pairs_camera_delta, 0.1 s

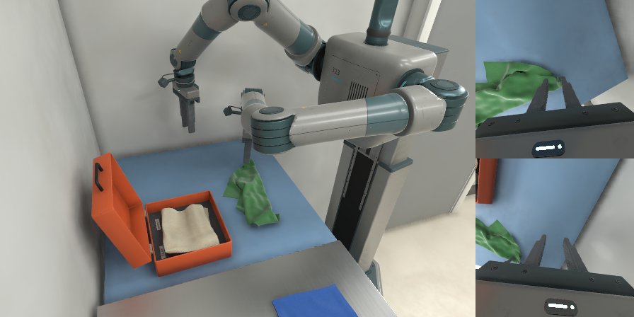R -186 -121 1190, -2 82 57, -54 -49 69, 44. L 35 -6 1228, -6 75 66, 7 -65 75, 32. Base. Camera 749, 2 -82 -57

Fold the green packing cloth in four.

R: position x=+0 y=+0 z=+0 | L: position x=-9 y=-4 z=-41 rotation rx=-1.6 ry=+1.5 rz=+0.4 | base forward=+0 left=+0 turn_left=+0.0
